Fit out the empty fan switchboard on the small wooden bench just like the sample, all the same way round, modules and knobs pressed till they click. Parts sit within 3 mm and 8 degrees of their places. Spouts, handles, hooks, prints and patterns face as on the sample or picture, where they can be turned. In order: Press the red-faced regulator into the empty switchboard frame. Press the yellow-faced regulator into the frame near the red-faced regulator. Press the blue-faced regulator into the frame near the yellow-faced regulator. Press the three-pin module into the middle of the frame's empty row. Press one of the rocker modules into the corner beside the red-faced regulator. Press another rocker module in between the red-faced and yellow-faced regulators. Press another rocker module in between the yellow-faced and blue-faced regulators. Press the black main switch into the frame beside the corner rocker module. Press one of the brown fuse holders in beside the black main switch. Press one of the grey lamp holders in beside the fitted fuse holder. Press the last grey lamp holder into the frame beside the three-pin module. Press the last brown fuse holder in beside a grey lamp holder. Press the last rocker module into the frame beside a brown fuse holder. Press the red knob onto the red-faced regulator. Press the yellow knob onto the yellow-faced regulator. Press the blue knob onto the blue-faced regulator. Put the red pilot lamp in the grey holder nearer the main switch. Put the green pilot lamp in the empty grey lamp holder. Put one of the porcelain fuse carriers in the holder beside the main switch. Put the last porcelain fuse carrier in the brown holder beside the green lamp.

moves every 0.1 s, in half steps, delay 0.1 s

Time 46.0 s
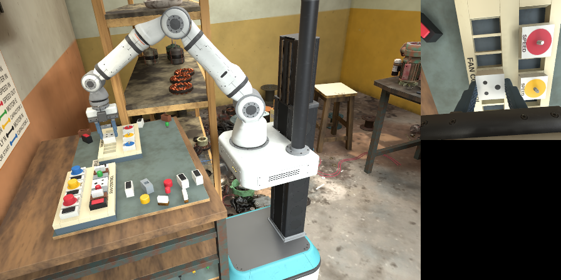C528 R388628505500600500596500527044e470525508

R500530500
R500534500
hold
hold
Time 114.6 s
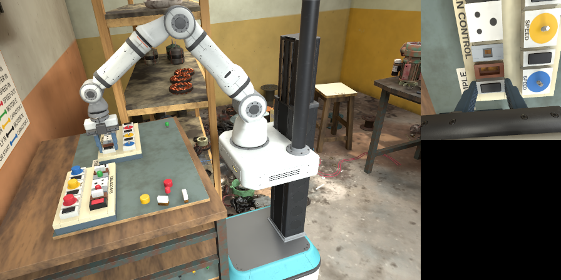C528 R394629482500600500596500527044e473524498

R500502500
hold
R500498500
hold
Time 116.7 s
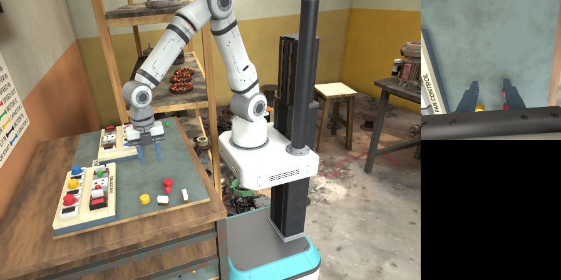C528 R445623442500600500596500527041e504510489

R543506464
R518504484
R506502495
hold
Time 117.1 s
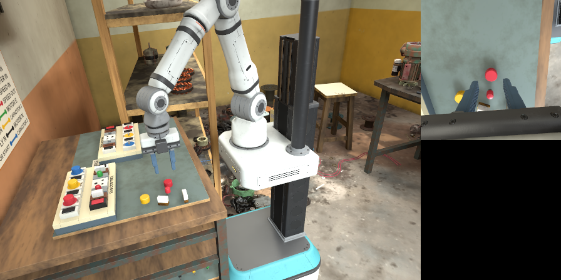C528 R456625434500600500596500527041e508510487

R500500500500500500500
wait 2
R500504500
R500510500
R500520500
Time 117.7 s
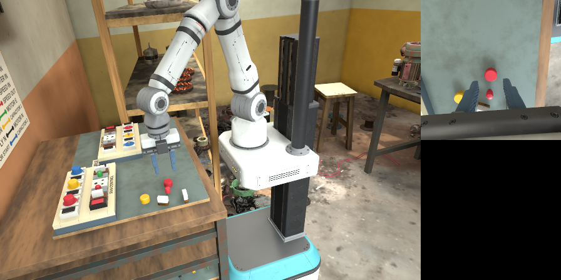C528 R456626434500600500596500527041e507510486

R500528500
R500536500
R500542500
R500540500
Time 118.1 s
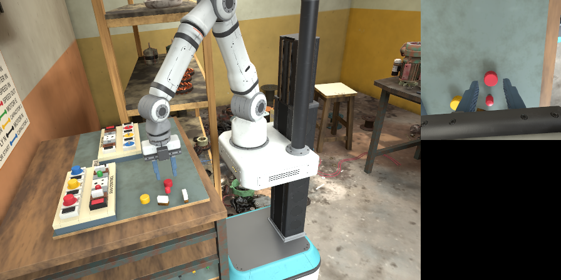C528 R456633434500600500596500527041e504512483

R500532500500500500475
R500518500
R500508500
hold
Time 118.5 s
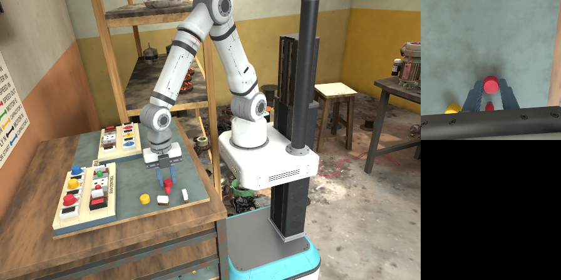C528 R456638434500600500596500527026e502513481

hold
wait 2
R494484514
R484464530
R468434557
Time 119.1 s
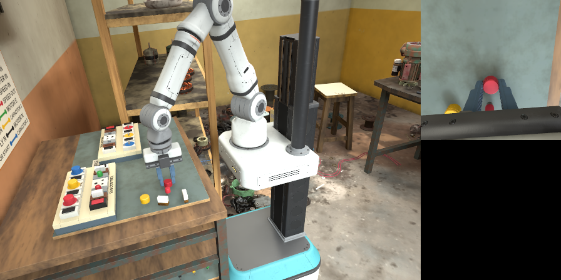C528 R455636436500600500596500527026e503512484

R454418580
R445428597
R440452603
R439478605
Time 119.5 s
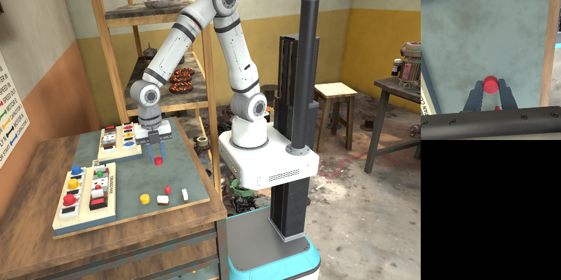C528 R445621453500600499596500527026e508508496

R438494608
R438500608
R440502606
R440500606
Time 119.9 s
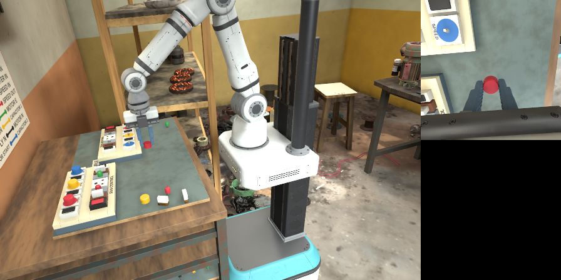C528 R432620475500600500596500527026e504509502

R438502608
R438502608
R438502608
R438500608
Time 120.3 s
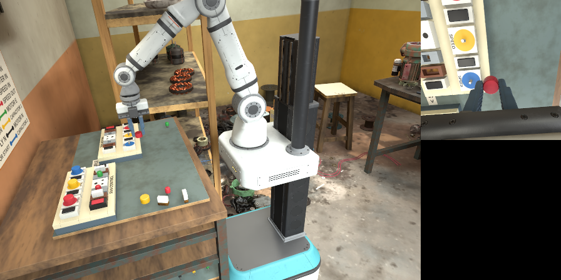C528 R419620497500600500596500527026e496511507

R437502606
R440502601500500500500
R446502592
R460500569
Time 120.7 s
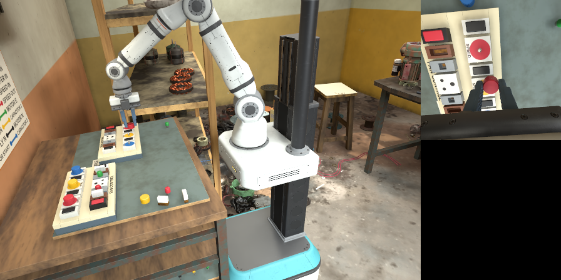C528 R407620518500600499596500527026e486515514

R475500544
R489500521
hold
hold
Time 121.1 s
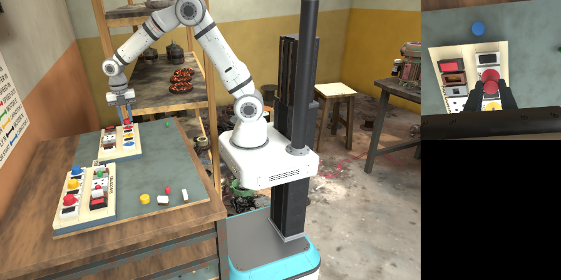C528 R402620526500600500596500527026e483517516

hold
hold
R501508499
R500516497
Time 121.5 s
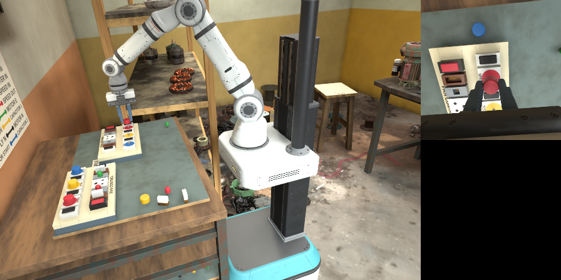C528 R402620526500600500596500527026e483517516

R500522497
R500524500
R501524501
R500524500
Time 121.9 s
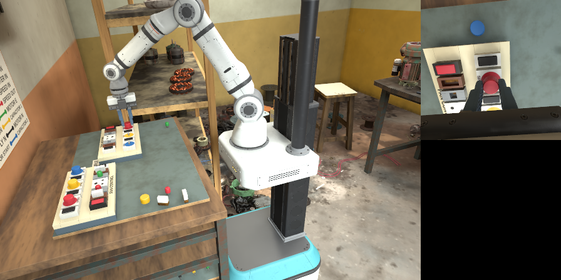C528 R402625526500600500596500527026e481518517

R500524500
R500532500
hold
R500532500
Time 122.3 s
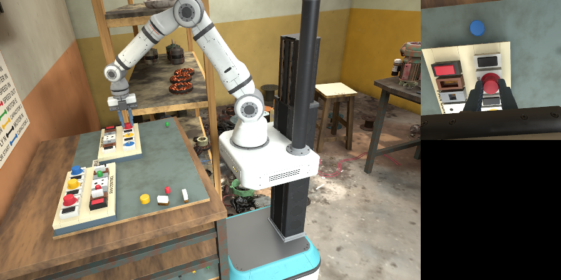C528 R402625526499600500596501527026e481518517

hold
hold
R500516500
R500504500500502497510
R500502500
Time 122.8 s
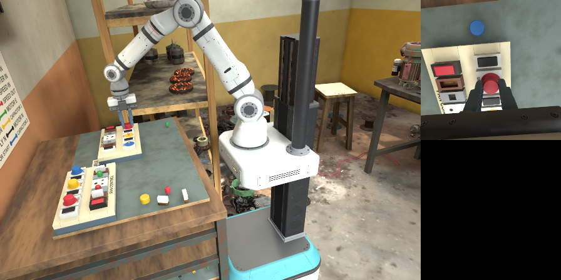C528 R402625526500600500596500527028e481518517

R500500500500500500500
hold
hold
hold
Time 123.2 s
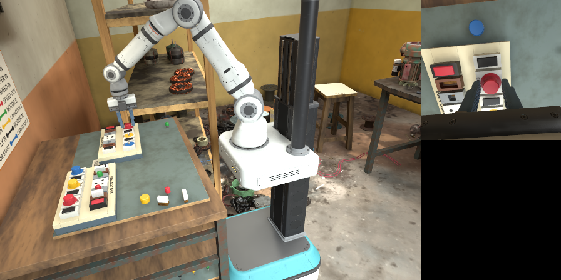C528 R402625526500600500596500527036e481518517

R500482500500500500505
R502468496500498500500
R508466476500490500500
R516476453500480500500
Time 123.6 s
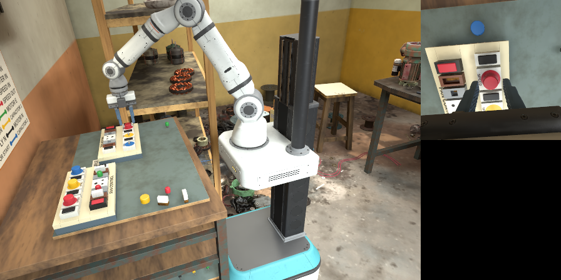C528 R403620524500600500596500529041e483516516

R526486419500468500500
R537496393500456500500
R541500376499450501500
R543500372499448501500
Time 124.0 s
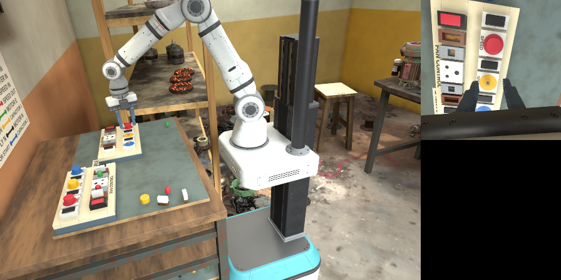C528 R410619504500600500583500555041e490513508

R546500372499446499500
R544500370499446499500
R544500370499446499500
R543500372500446500500
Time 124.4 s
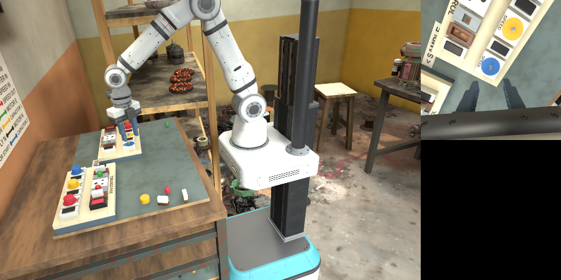C528 R419619477500600500556500583041e495511500

R543502372500446500500
R543506369499448499500
R543510369499448499500
R543514369497446500500
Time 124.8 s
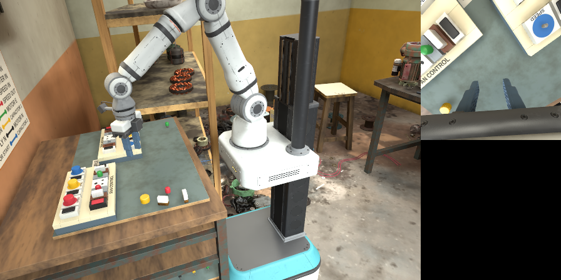C528 R429620450500600501522499598041e497512490

R541516370497446500500
R540516372499448499500
R536518386499454499500
R531516407499462499500
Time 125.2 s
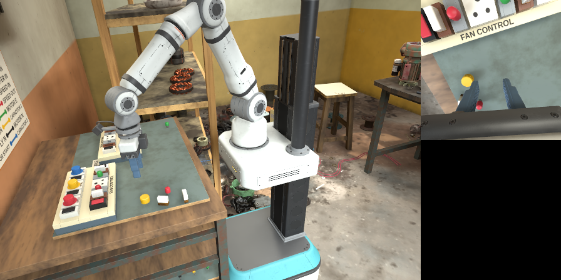C528 R438623424500600501485499599041e496516478

R520512441497476500500
R508508471497488500500
R502504490
hold
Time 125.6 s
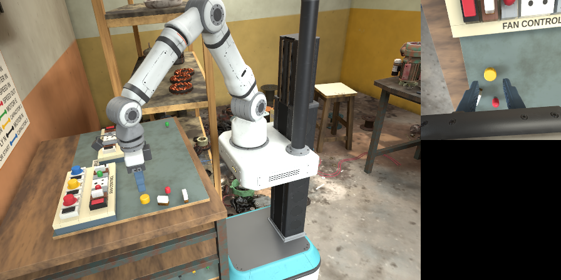C528 R441625416500600500473500596041e496518474

R500498500500500500500
hold
R500502500
R500516500
R500530500
R500544500
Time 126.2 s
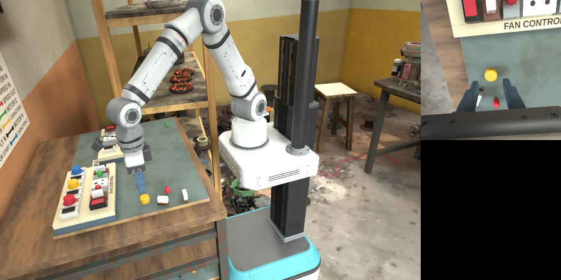C528 R441627416500600500473500596041e495519473

R501550501
R501544501
R500532500500500500476
R500518500
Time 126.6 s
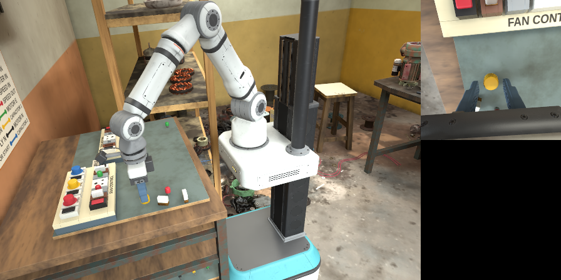C528 R441636416500600500473500596041e492522470

R500508500
hold
hold
hold
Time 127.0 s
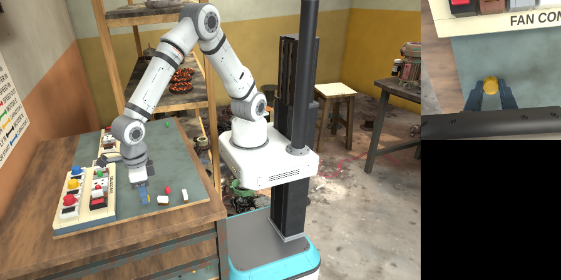C528 R441638416500600500473500596025e492522469

hold
R495484515
R488462535
R477432564
R468418589
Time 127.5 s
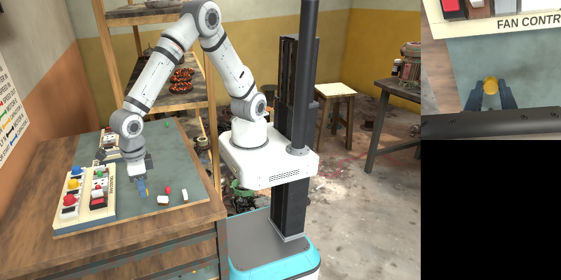C528 R438631423500600500473500596025e494519475

R463428607
R461454617
R459478618
R458494620
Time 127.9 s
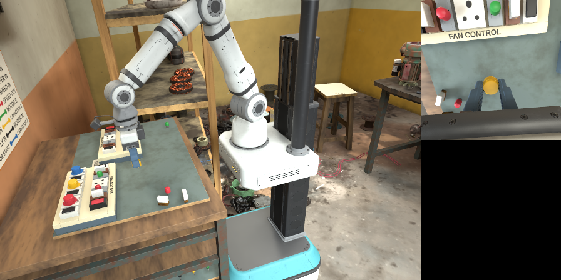C528 R430620446500600499473501596025e497513489

R458500620
R456500618
R456500618
R458502617
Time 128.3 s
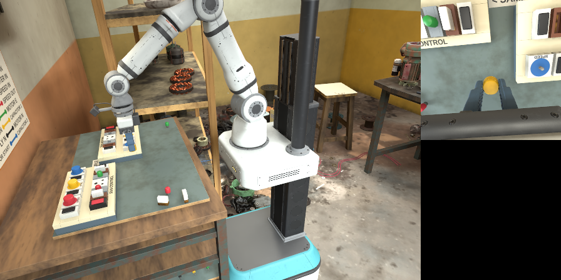C528 R420620471500600499473501596025e495512498

R459502618
R459500618
R459500613
R461500603
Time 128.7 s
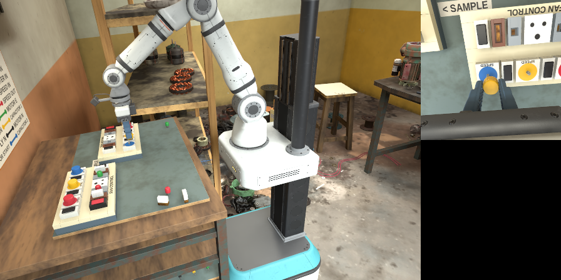C528 R412620495500600500473500596025e491513505

R470500576
R482502549
R493500522
hold
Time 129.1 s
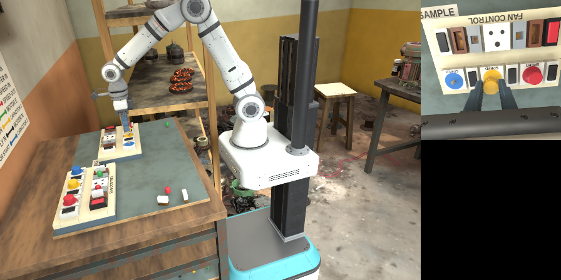C528 R407620507500600500473500596025e488514509

hold
hold
R499508499
R499516499
R500522500
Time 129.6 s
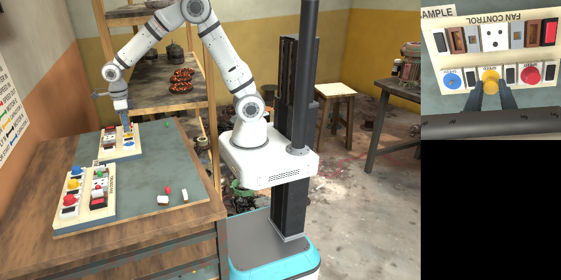C528 R407621507500600500473500596025e487515509

R500524500
R500524500
R500522500
R500522500
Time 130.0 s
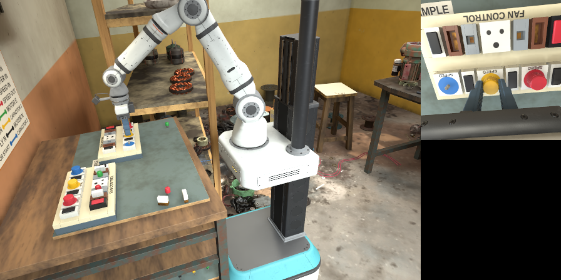C528 R407625507500600500473500596025e485515509

R500530500
hold
hold
R500536500
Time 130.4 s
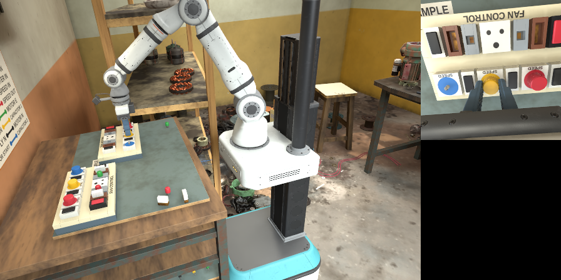C528 R407625507499600500473499596025e485515509

R500540500
hold
hold
R499520499
R499506499500500497510
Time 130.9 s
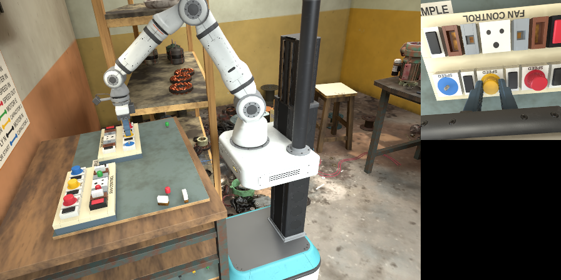C528 R407625507499600500473500596025e485516509

R499502499
hold
R500500500
hold
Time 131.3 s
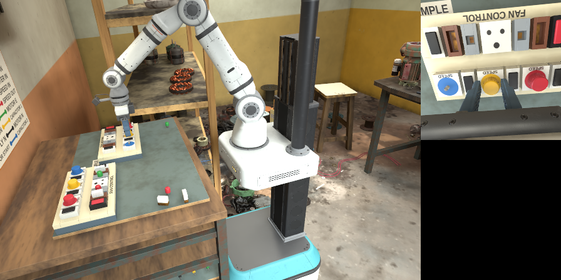C528 R407626507500600500473500596035e485516509

R500498500
hold
hold
hold
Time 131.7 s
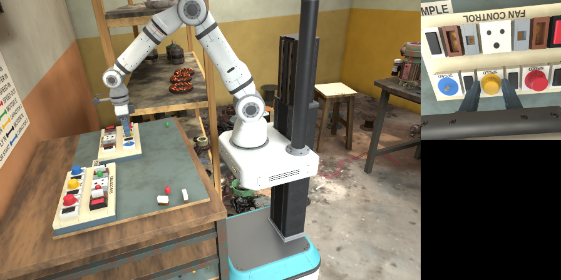C528 R407625507500600500473500596035e485516509

R500484500500500500505
R498468504500504500500
R495464518500516500500
R487476536500532500500
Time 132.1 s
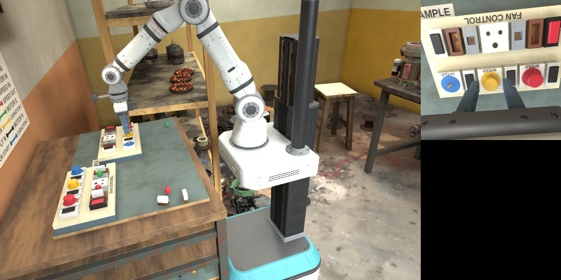C528 R407620508500600500478500598040e487515510

R476488560500554500500
R469496579500572500500
R467500592500582500500
R465502595500586500500
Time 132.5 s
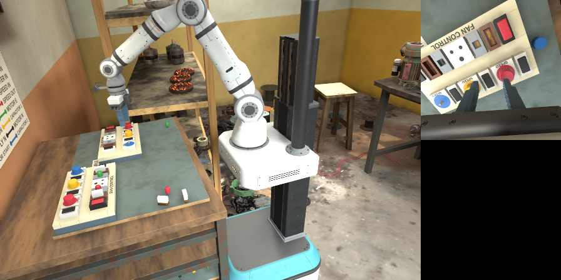C528 R401619523500600500525500597040e483517515

R465506595501586501500
R466512593503586500500
R469520582503576500500
R474528567500562500500
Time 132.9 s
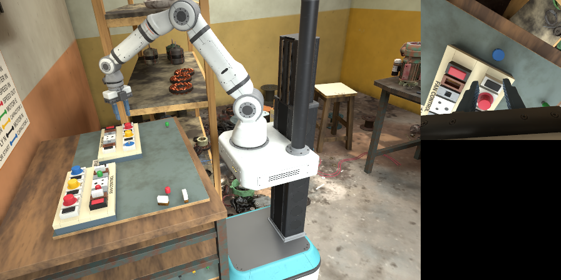C528 R394621542500600500575500566040e475522523

R484526542500540500500
R493518522501520501500
R498508507
hold
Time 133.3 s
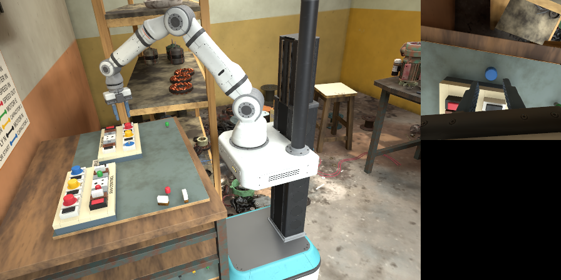C528 R391625548500600500586500550040e472525526

hold
hold
R500514500
R500530500
R501546499
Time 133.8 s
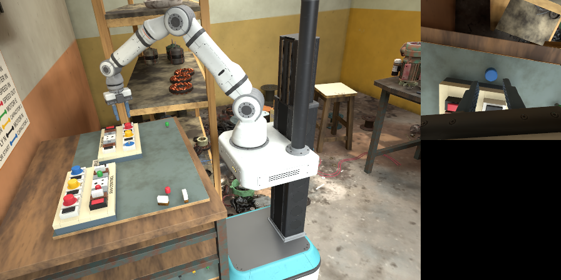C528 R391627548500600500586500551040e471526527

R500550500
R500544500
R500532500500500500476
R501518499
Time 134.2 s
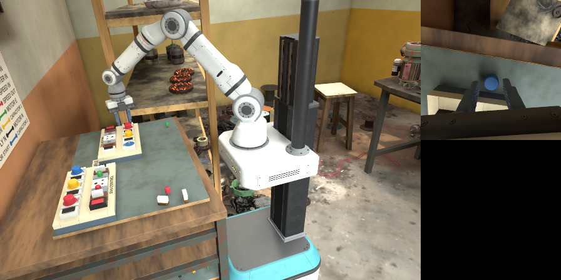C528 R391636548500600500586500551040e467529528

R500508500
hold
hold
hold
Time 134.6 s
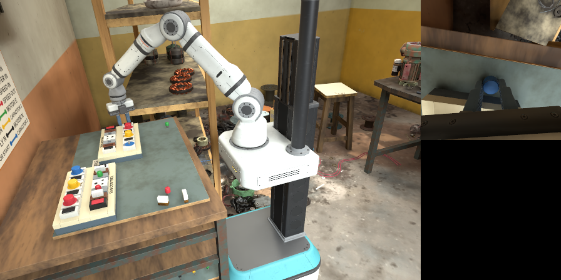C528 R391638548500600500586500551025e467529528

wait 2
R501484499
R502462496500498500500
R508432482500488500500
R513412464500476500500
R521408434500460500500
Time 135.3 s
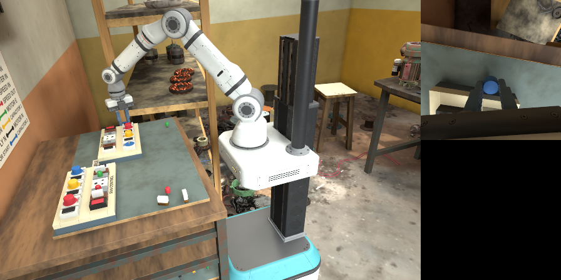C528 R392628546500600500583500556025e473524525

R531418412499446499500
R536448400499438499500
R536474397499436499500
R535492395499436499500
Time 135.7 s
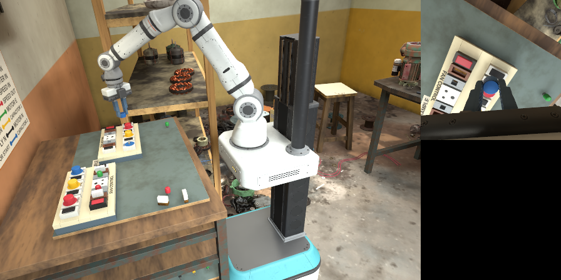C528 R399614527500600500556500583025e484516516

R536498394499436499500
R537500396499434499500
R536502397499434499500
R534510401497438500500
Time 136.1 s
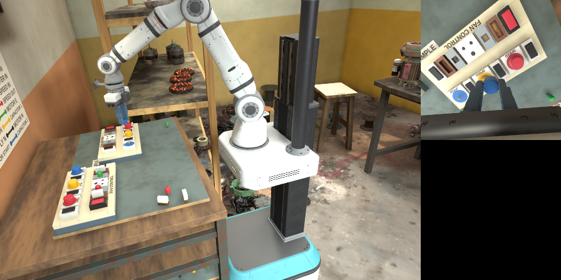C528 R406614505500600500512499599025e490513508

R532522411499446501500
R524528435500460500500
R515528457499474499500
R505520479499486499500
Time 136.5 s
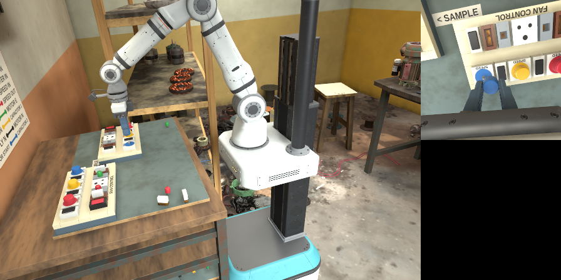C528 R412618489500600501477499597025e491513503

hold
hold
hold
hold
R501506501
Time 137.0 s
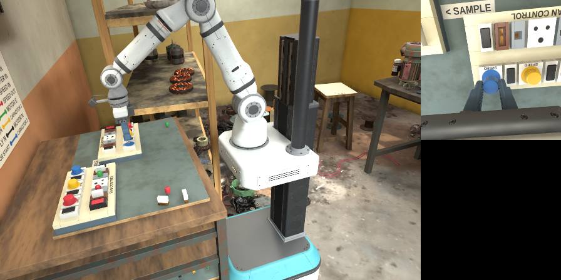C528 R413620487500600500473500596025e491513503

R501516501
R501522501
R500524500
R500522500
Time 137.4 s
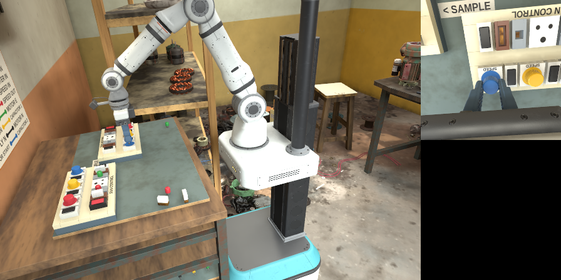C528 R413623488501600500473500596025e489514502

R500522500
R500522500
R500528500
R500530500
